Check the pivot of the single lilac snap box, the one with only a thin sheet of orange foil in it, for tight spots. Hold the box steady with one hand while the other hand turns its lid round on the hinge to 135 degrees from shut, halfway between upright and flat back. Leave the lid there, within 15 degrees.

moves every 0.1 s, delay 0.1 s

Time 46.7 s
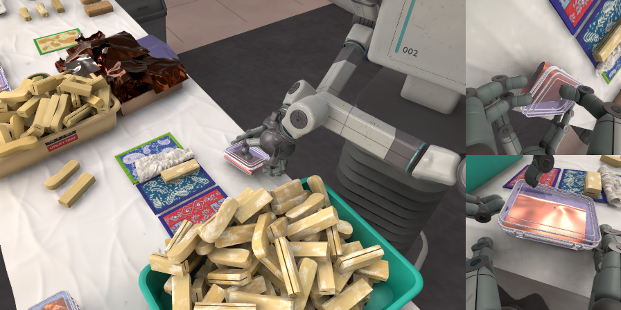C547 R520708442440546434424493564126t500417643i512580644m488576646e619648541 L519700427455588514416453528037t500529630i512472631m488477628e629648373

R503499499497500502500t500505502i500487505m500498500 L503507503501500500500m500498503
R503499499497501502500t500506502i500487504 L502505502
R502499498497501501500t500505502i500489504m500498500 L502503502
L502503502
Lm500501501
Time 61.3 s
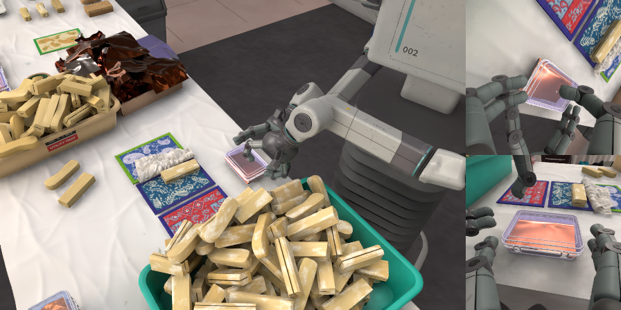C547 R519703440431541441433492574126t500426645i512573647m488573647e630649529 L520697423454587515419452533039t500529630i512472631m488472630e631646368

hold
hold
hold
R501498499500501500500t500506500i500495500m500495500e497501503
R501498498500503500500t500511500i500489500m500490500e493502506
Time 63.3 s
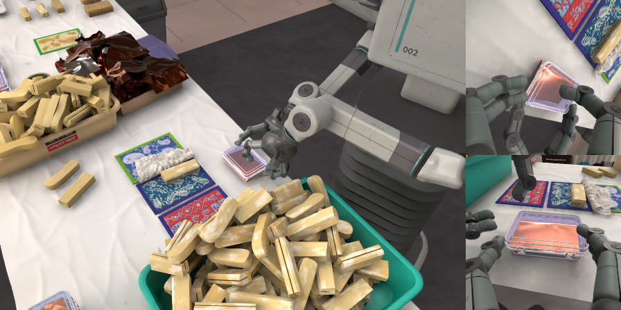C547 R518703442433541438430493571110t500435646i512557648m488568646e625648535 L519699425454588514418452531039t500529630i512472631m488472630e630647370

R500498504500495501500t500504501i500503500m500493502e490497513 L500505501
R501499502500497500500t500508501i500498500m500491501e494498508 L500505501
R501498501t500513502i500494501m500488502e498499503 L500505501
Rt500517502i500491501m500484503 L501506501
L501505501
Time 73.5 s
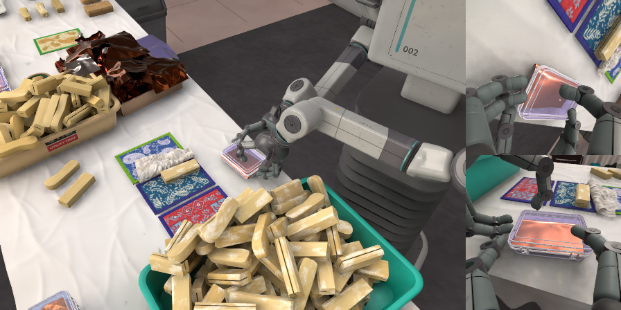C547 R518704443437541434425492566105t500437646i512545647m488575644e621648540 L515703429454588514419452532039t500529630i512472631m488472630e627648376

Ri500495500
Ri500495500
Ri500495500 Lm500496504
Ri500495500
Ri500495500
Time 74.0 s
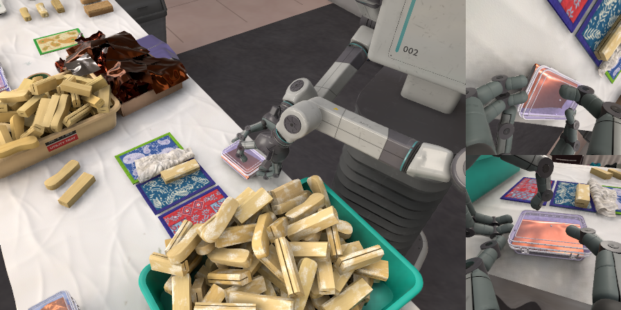C547 R518704443437541434425492566102t500437646i512538647m488575644e621648540 L515703429454588514419452532039t500529630i512472631m488473630e627648376

Ri500495500
Ri500495500 Lm500495504
Ri500495500
Ri500495500
Ri500495500
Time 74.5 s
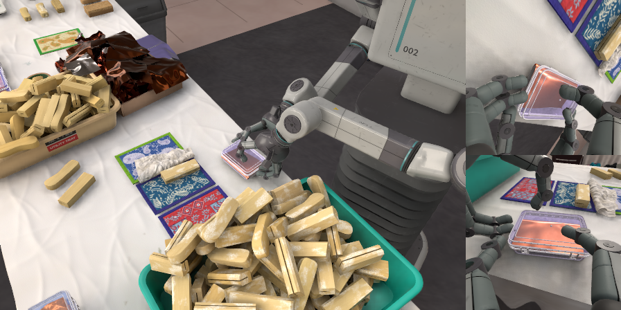C547 R518704443437541434425492566099t500437646i512532647m488575644e621648540 L515703429454588514419452532039t500529630i512472631m488473630e627648376

Ri500495500
Ri500495500
Ri500495500 Lm500494504
Ri500494500
Ri500494500
Ri500494500
Ri500493500
Ri500493499
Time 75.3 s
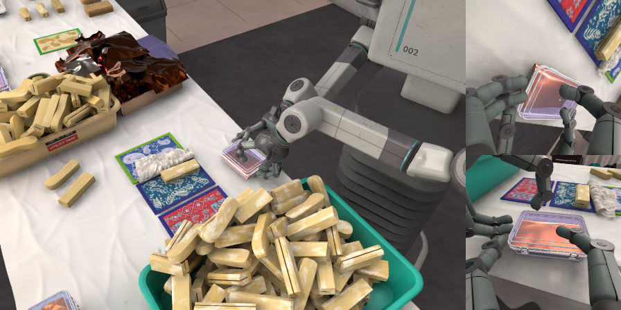C547 R518704443437541434425492566096t500437646i512525648m488574644e621648540 L515703429454588514419452532039t500529630i512472631m488472631e627648376

Ri500493499
Ri500492499
hold
Ri500493499
Ri500493499 Lm500494504
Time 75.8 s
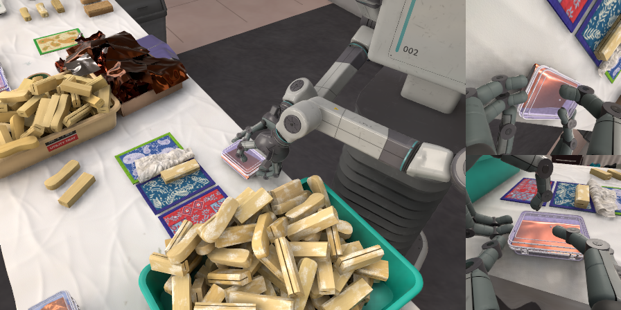C547 R518704443437541434426492566093t500437646i512519647m488574644e621648539 L515703429454588514419452532039t500529630i512472631m488472631e627648376

R502500499500500500500i500493499
Ri500493499
Ri500493499 Lm500493504
Ri500493499
Ri500493499
Ri500493499
Ri500493499
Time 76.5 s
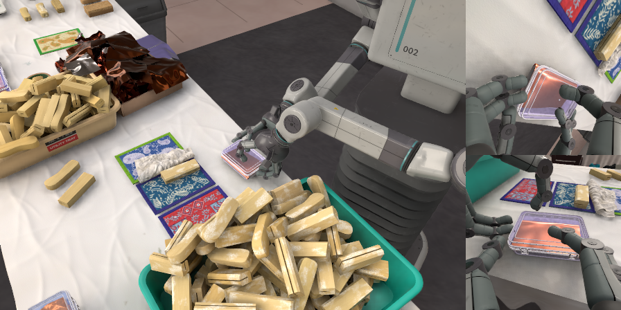C547 R518703443437540434426492566090t500437646i512514648m488574644e622648539 L515703429454588514419452532040t500529630i512472631m488472631e627648376

Ri500493499
Ri500493499
Ri500493499
Rt500513500i500495497m500491503
Rt500523500i500490495m500484505
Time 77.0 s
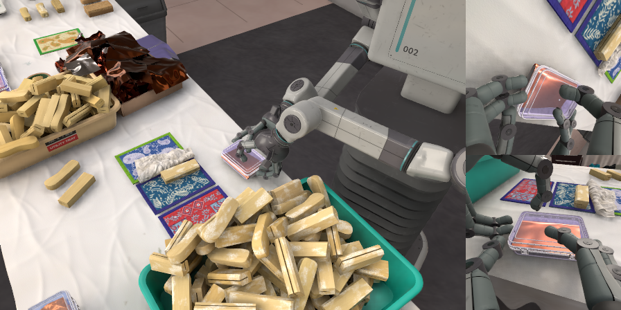C547 R518703443437540434426492566086t500438646i512509647m488574644e622648539 L515703429454588514419452532040t500529630i512472631m488472631e627648376

Rt500531499i500484492m500476506
Rt500531498i500483492m500469506 L501504501500500500500m500493503
Rt500528498i500490495m500465506 L501503500500502500500
Rt500528497i500498500m500459506 L501503500500505501500
Rt500526498i500497499m500461507 L500503500500507501500e498495494
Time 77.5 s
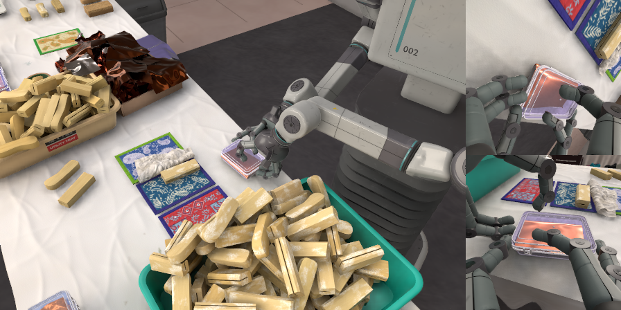C547 R518704443437541434425492566070t500448645i512493639m488577643e622648539 L515703429454587516420452535040t500529630i512472631m488472630e626647375

Rm500465507 L501502500500507500500
Ri500495498 L501502500499507500500e495490493
L501502500499505500500
Rt500525498i500499500m500461507 L500500499m500501500
Lm500505498
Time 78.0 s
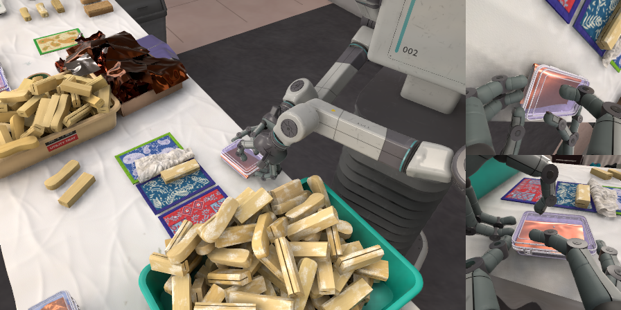C547 R518704443437541434425492566068t500448645i512489638m488578643e622648539 L515704430457588520423452543043t500529630i512472631m488466633e625644373

hold
Rm500463507 Lm500504498
L501499500
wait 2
Rm500462507 L502498500e498494495
L502497499e497490492
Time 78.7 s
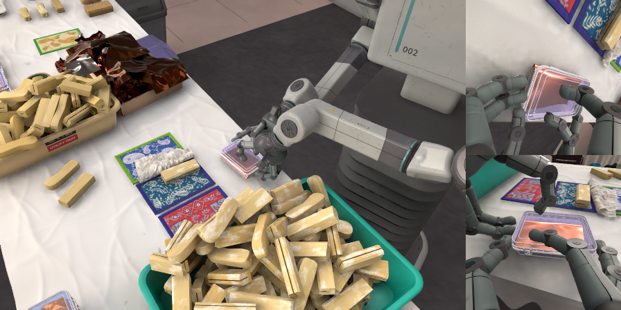C547 R518704443437541434425492566068t500448645i512489639m488578643e622648539 L515704430457588520423452543040t500529630i512472631m488472631e624643372

L502496498e497490492
L502496498e498492494
L501495499e498494496
hold
L500498502
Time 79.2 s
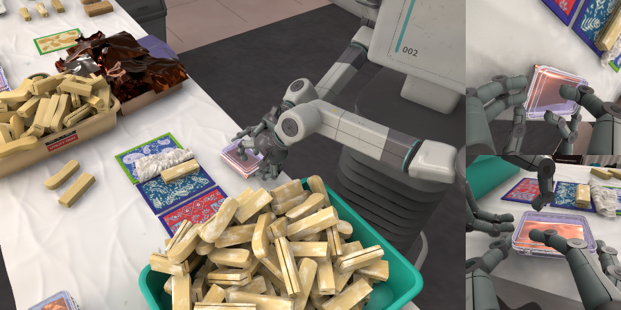C547 R518704443437541434425492566068t500448645i512489639m488578643e622648539 L515703429456588520423452543040t500529630i512472631m488472631e623639369

L499498503
L498498503
L498498503
Ri500500499m500461507 L499498503
L499498503
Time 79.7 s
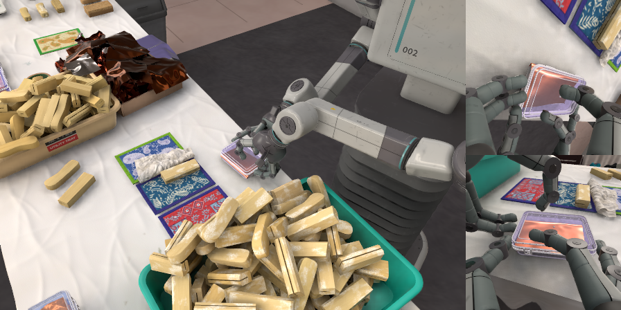C547 R518704443437541434426492566068t500448645i512490639m488578643e622648539 L514703430457588520423452543040t500529630i512472631m488471631e622639371

L500499503
Ri500501501m500462507 L500500502m500502500
R501499499 L501501501m500503500
L501502501m500503500
L501503501
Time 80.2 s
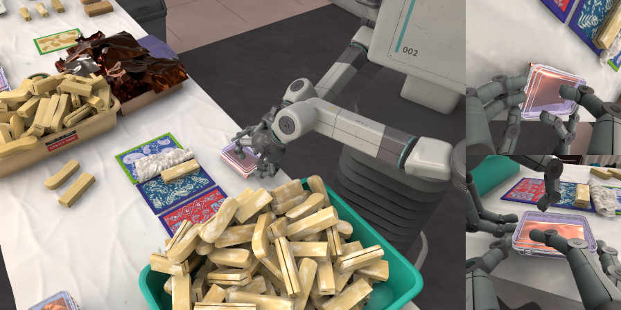C547 R518704443437541434426492566068t500449645i512490639m488578642e622648539 L514703430457588520423452543040t500529630i512472631m488472630e622639371

Rt500525498i500499500
L500501502
L500501502
hold
Lm500500502
Ri500499499m500460508 Lm500500503
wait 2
R502498498 L500502502m500499503
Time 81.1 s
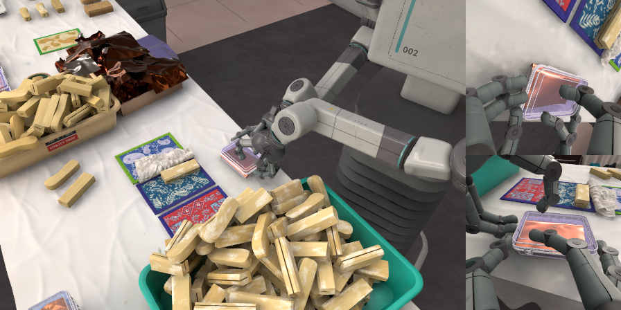C547 R518704443437541434426492567068t500449645i512489638m488579642e622648539 L514704431457588520423453543039t500529630i512472631m488473630e622639372

R502497498
R502496498t500523498i500501501m500459508 L500503502
R502495498 Lm500498504
R502495498499499500500
R502495498 Lm500497504
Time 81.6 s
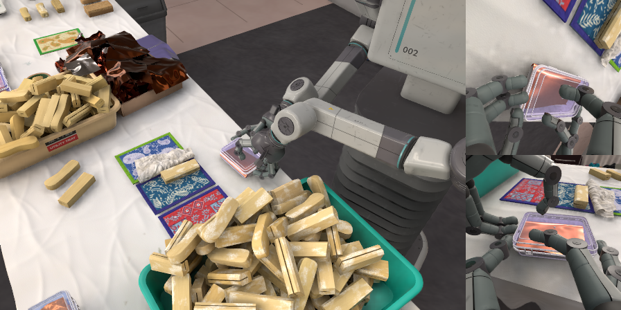C547 R518703443437541434426492567068t500449645i512490639m488579642e621647540 L514704431457588520423453543039t500529630i512472631m488474629e621639372

R502495497 L500503502m500496504
R502494497
R502494497 L500503502m500496505
R501494497499499499500 Lm500495505
L500503502
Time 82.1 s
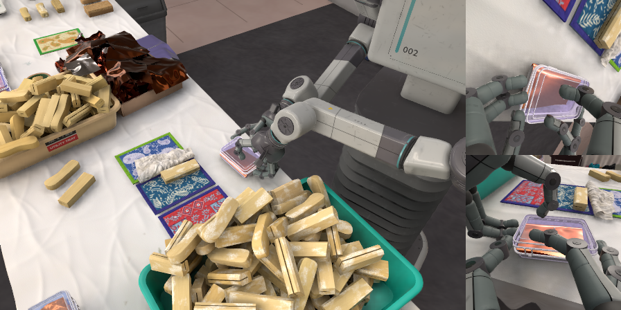C547 R517701443437541434426493567068t500449645i512490639m488579642e619647543 L513704431457588520423453543039t500529630i512472631m488473630e621639372

R502495497m500458508
Lm500494505
hold
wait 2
R502496497 L501504502500498502500m500494506
R501495497 L501503501500497502500
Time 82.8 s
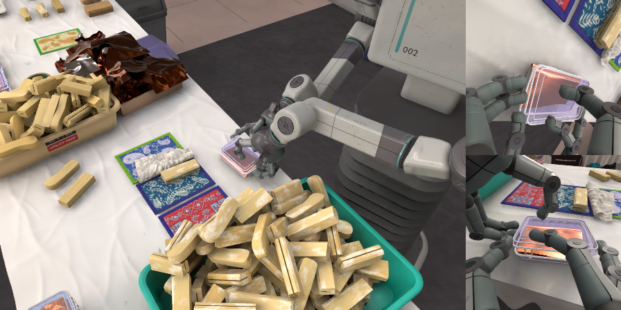C547 R517701443437541434426493567068t500449645i512490639m488579642e617646544 L513704431457588520423453543039t500529630i512472631m488473630e621639372

R501494497m500457508 L501503501500496502500m500493506
R501493497 L501504501500495502500m500493505
R501493496498500500500e500500500 L501504501500494502500
R501493496e501500499 L501504501500494502500
R501493497e499500500 L501504501500494502500
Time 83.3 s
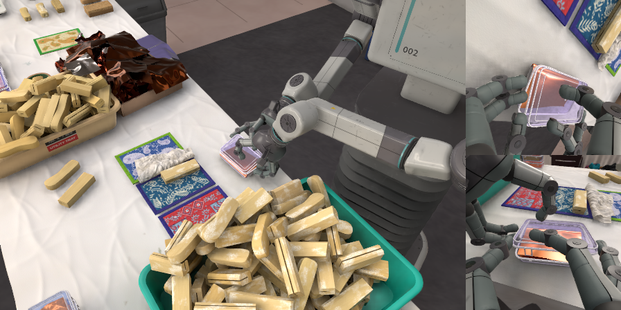C547 R517699443437541434426493567068t500449645i512490639m488579642e616646546 L513703430454587516421451538039t500529630i512472631m488472631e622640372

R500493496499499499500e497500502 L501503501499493502500
R500493496e496501502 L501503501499493502500
R500493496m500456508e496500502 L501503501500493503500
R500494496e495500503 L502504501500493503500m500494504
R501494496498500500500e496500502 L502503501500494502500
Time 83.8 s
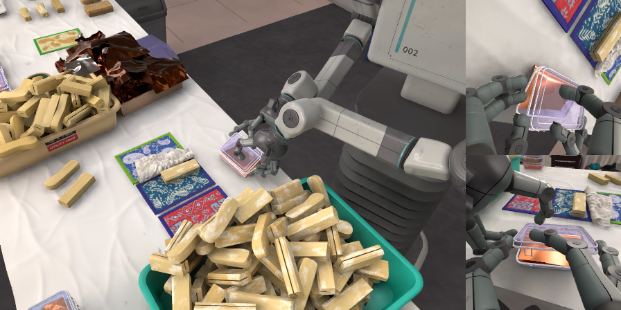C547 R516696442437541434426494567068t500449645i512490639m488579642e614646547 L514703430450586510419450529040t500529630i512472631m488472631e623642373

R501496497e497501501 L501504501500496501500
R501497497e498501501 Lm500494503
Re499501500
Re500501499
hold
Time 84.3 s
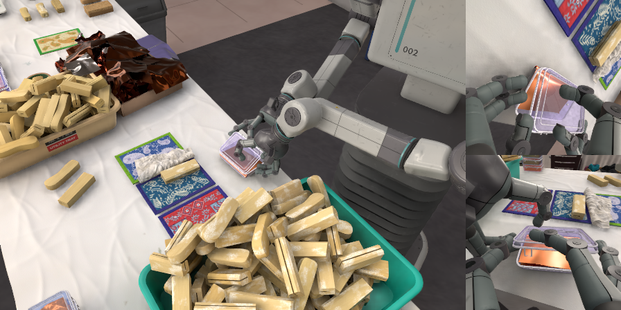C547 R516695442437541434426494567068t500449645i512490639m488579642e613646548 L514703430450586508418450526040t500529630i512472631m488472631e624643374

Rt500518499m500472507 L501503502
Rt500506500m500489504
Rt500499500m500500501
Rt500498500i500502500m500500501
Rt500497500i500503500m500500501
R501498499t500497500i500504500m500499501
Rt500495500i500510503m500498503
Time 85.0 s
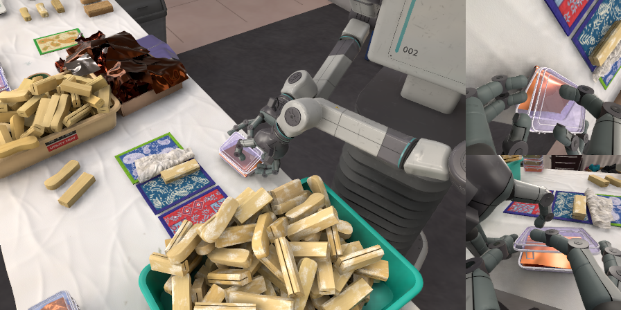C547 R516695441437540433426495567074t500447645i512492639m488585640e613646547 L514703430450586508418449526040t500529630i512472631m488472631e623643374

Rt500491500i500520505m500493505
Rt500487500i500534507m500488507
Rt500484500i500537506m500484508
Rt500488501i500541505m500483509 Lm500494503
Ri500540502m500482509
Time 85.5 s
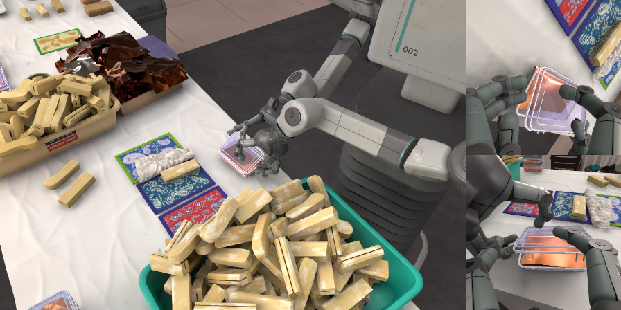C547 R516695442437540434426495567111t500429646i512532647m488582643e613646547 L514703430450586508418450526040t500529630i512472631m488472631e624643374

Rt500496500i500538499m500481508
Rt500496499i500529498m500481507
Rm500481507
Rt500498499m500482506
Rt500499499m500482505
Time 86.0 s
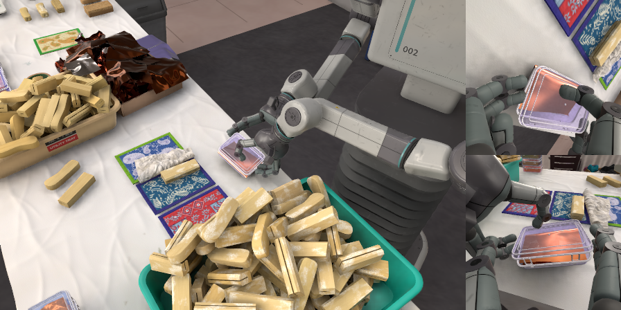C547 R515695442437540434426494567126t500425646i512574647m488576646e613646547 L514703430450586508418450526040t500529630i512472631m488471630e624643374

L500503502500499501500
R502500497m500483505 Lm500496504
R502500497499499499500
R501500498
hold
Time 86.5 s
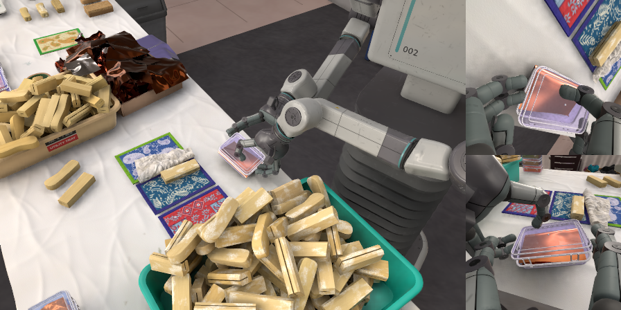C547 R515695442437541434426494567126t500425645i512574647m488573647e612645548 L514703430450586507418449526040t500529630i512472631m488471630e624643374

R501500498 Lm500496504
hold
Rm500486505 L500503501
Lm500497504
Rm500487504
hold
Rt500500501m500487504
Rm500488504
R502501498m500489504 L500501501
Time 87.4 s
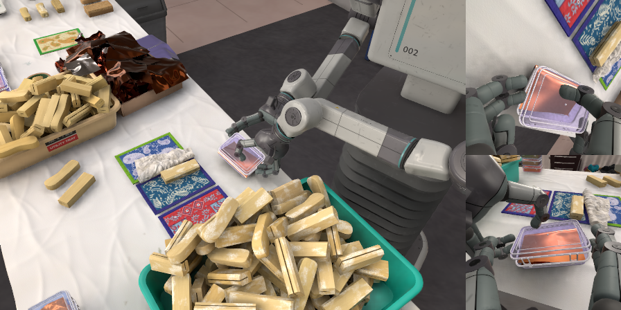C547 R515695442437540434426494567126t500424646i512574647m488572647e612645548 L514703430450586507418450526040t500529630i512472631m488472631e624643374

R501502498t500501500 L499500500
R501503499500498500500m500489504 L499499499
R501504499500497500500m500489504 L499498498
R501506500500496500500 L500498497m500498502
R501507500500497500500 L500498496500500500500m500499501
